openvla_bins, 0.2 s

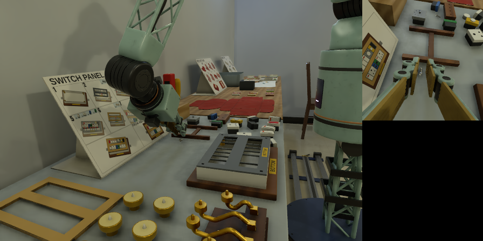R -9 33 848, 33 41 85, 92 5 -38, 17. Base. Camera 304, -5 -96 -26

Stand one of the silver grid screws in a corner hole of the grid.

128 128 129 128 128 128 25 128 128 128
